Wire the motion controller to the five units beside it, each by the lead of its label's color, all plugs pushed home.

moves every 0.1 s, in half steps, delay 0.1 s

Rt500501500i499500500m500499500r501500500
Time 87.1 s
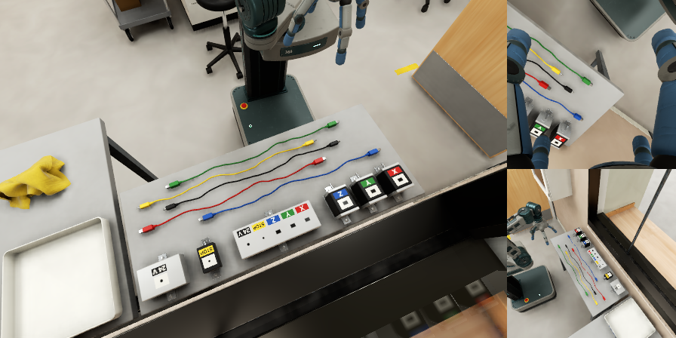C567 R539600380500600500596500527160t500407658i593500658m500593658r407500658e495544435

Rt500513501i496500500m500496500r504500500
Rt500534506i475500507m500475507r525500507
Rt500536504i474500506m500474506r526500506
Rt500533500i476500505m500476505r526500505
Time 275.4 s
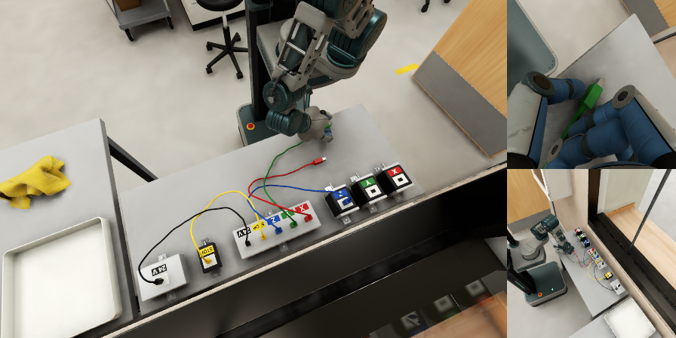C567 R553673359559572536552500415023t500477658i483500622m500520657r523500593e531561360

R502506502
R500502500
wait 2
Rt500520495m500485495
hold
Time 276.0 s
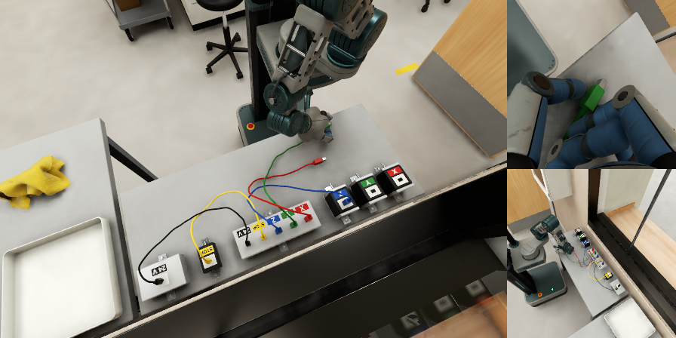C567 R553674359559572536552500415023t500477658i483500622m500520657r523500593e530562360

Rt500518495m500486494
Rt500521491m500483492
Rt500523489m500482491
Rm500481490
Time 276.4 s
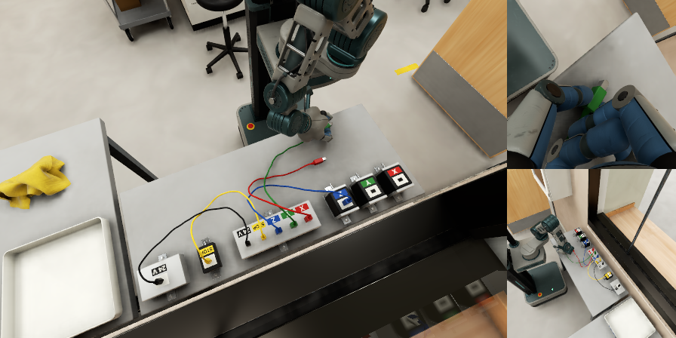C567 R553674359559572536552500415008t500490658i483500622m500517657r523500593e530562360

Rt500519489m500479488
Rt500517490m500476487
hold
hold
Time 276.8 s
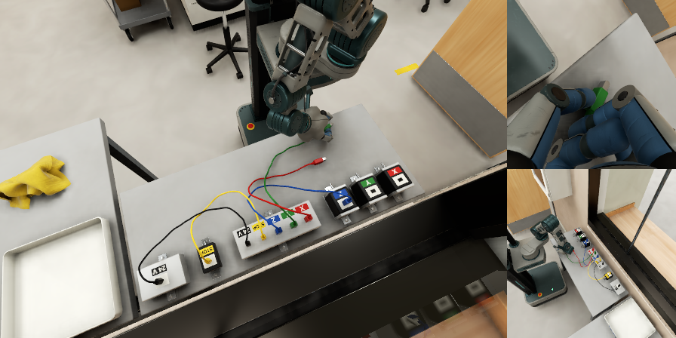C567 R553674359559572536552500415008t500493657i483500622m500520659r523500593e530562360

R500498498
R500490500
R502478500
R500470500
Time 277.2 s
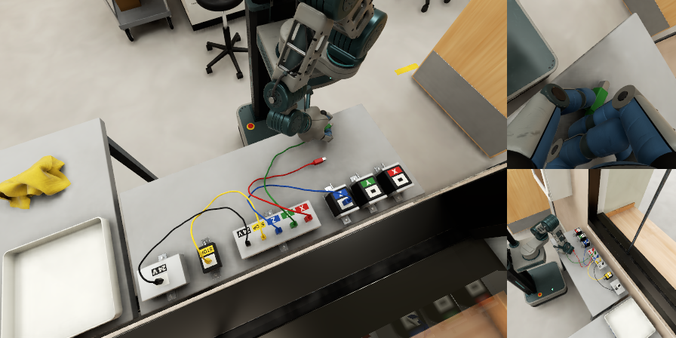C567 R553673359559572536552500415008t500493657i483500622m500520659r523500593e531561360

R500468500
R500468500
R500474500
R500482500
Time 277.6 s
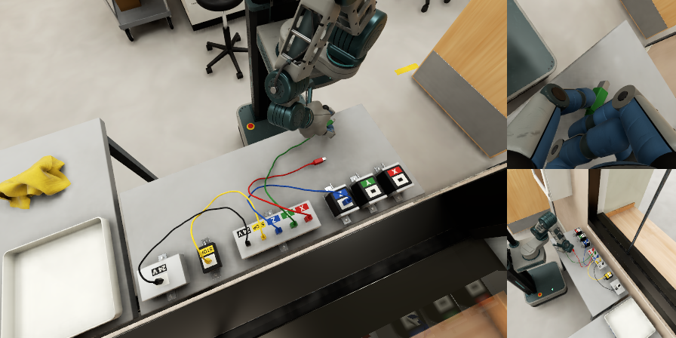C567 R553666359559572536552500415008t500493657i483500622m500520659r523500593e535556365

hold
hold
R500500500
hold
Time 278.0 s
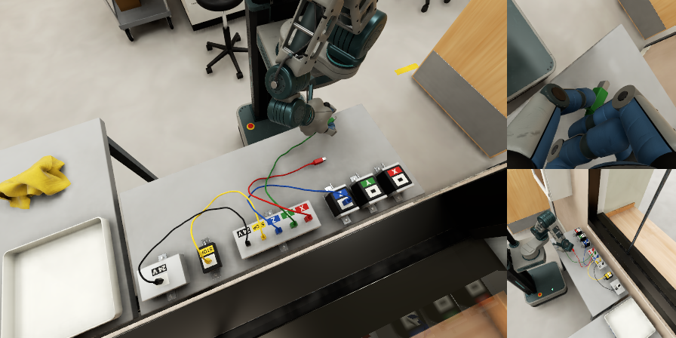C567 R553664359559572536552500415008t500493657i483500622m500520659r523500593e535556365

R500498500
R502492498497500506500
R505482493491502515500
R511466489484502528500
R514452483480502540500
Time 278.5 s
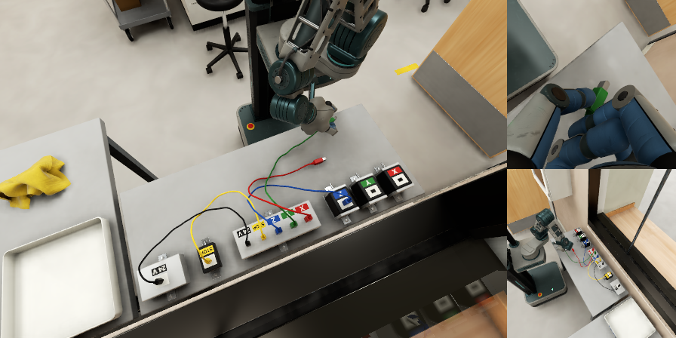C567 R554663358555576534552500414008t500493657i483500622m500520659r523500593e539553368

R520440476473504553500
R523434470467504559500
R530438457465504559500
R537450440467504557500
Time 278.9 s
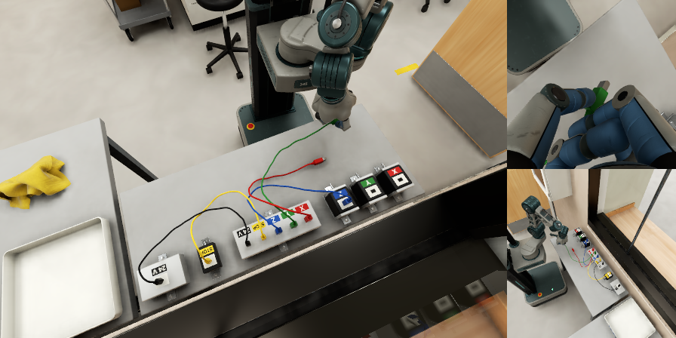C567 R556651353525595516549502413008t500493657i483500622m500520659r523500593e564544392

R541468420469504553500
R548482407468504549500
R551492399470504547500
R552498395470504547500
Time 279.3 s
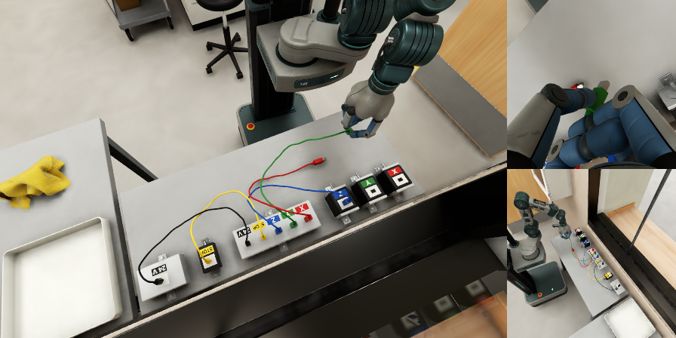C567 R565643334483598491545499411008t500493657i483500622m500520659r523500593e576544401

R551506397472504547500
R547514401472502545500e591552415
R542520414474502541500
R535526426475502536500
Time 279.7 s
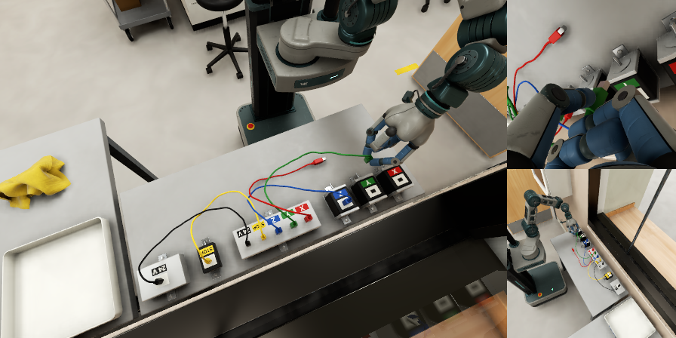C567 R573644315456586475543496410008t500493657i483500622m500520659r523500593e588550387

R525528441481500528500
R516526458488500519500
R508518475493500511500
R503514486497500506500
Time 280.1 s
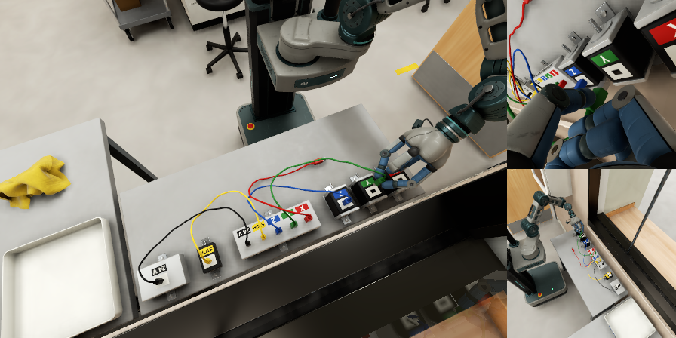C567 R580648302439571465543493410008t500493657i483500622m500520659r523500593e603564375

hold
hold
hold
hold
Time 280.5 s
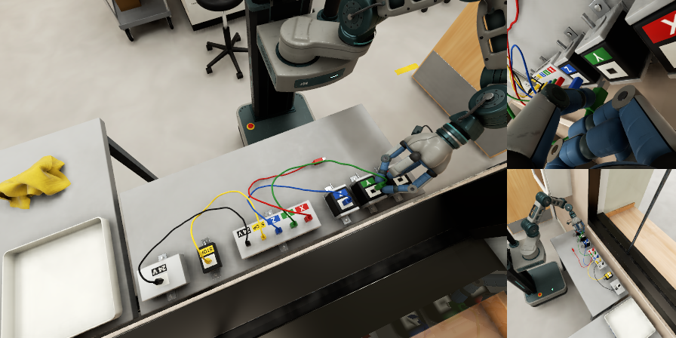C567 R580649301438569464544493410008t500493657i483500622m500520659r523500593e604565374

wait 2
R500508500
R500514500
R502516500
R500514500
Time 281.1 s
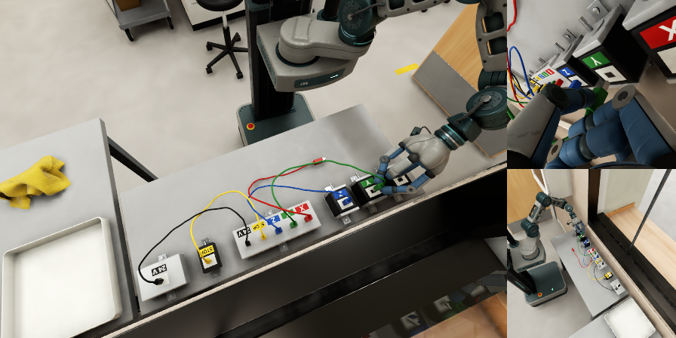C567 R580652301438569464544493410008t500493657i483500622m500520659r523500593e604566373

R500510500500498500500
R500506500
R500506500
R500510500
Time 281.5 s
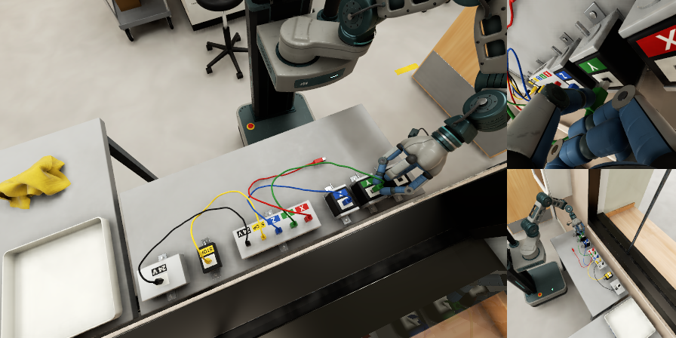C567 R580653301438569463544493411008t500493657i483500622m500520659r523500593e604566373

R500508500
hold
hold
R500502500
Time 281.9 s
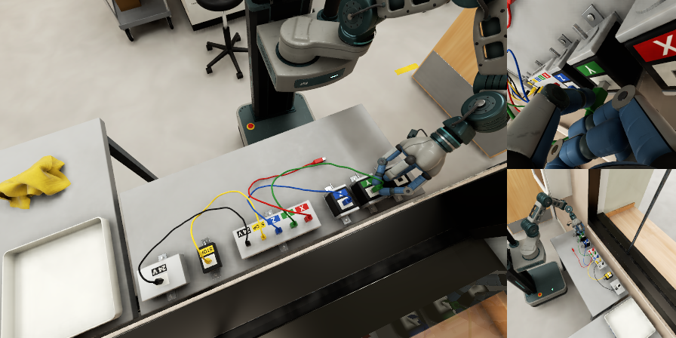C567 R580654301438569463544493411008t500493657i483500622m500520659r523500593e605567372

hold
R498506500
R498510500
R498514500
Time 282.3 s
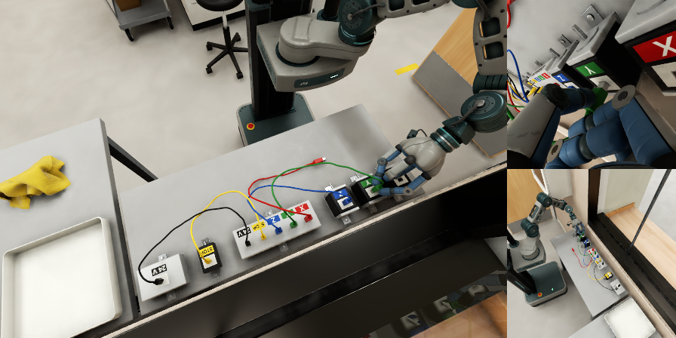C567 R580655301438569463544492411008t500493657i483500622m500520659r523500593e605567372

R496516500
R496518498
R496518500
R496522498
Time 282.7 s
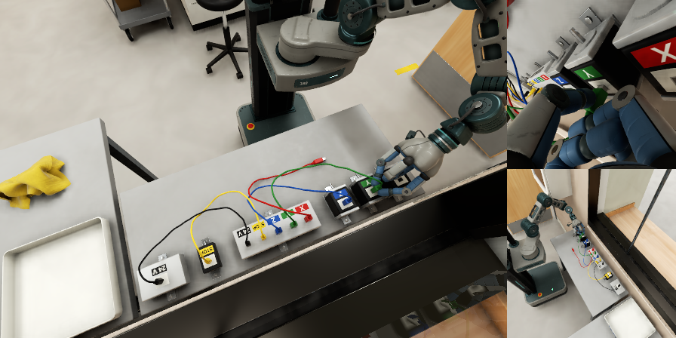C567 R580656301438569463544492411007t500494657i483500622m500521659r523500593e605568372

R494524499
R494522497
R496514498
R496512498
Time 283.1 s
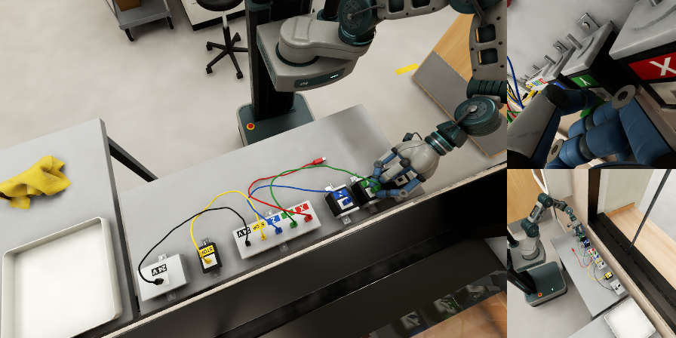C567 R579659301438569463544492411007t500495657i483500622m500521659r523500593e605569371

hold
hold
hold
R498508500
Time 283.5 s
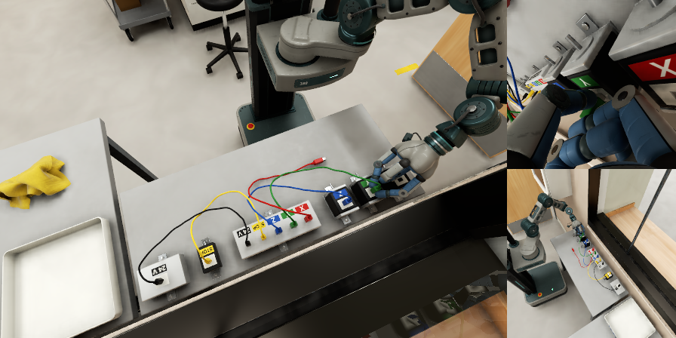C567 R579659301438569463544492411007t500495656i483500622m500522659r523500593e605569371

R498506500
R500504500
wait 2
Rt500488499m500508499
hold
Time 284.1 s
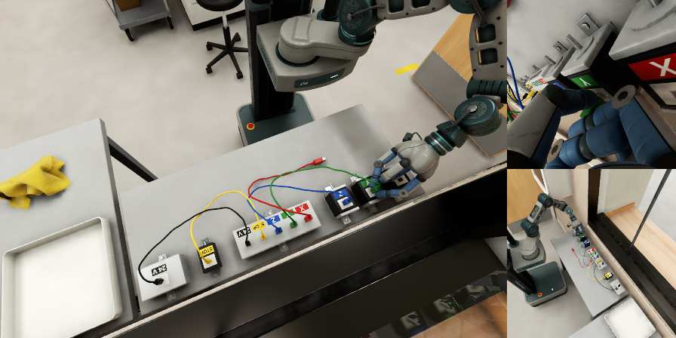C567 R579659301438569463544492411008t500495656i483500622m500522659r523500593e605569371

Rt500488498m500508499
Rt500484501m500503499
Rt500489502m500498499
Rt500494502m500496499
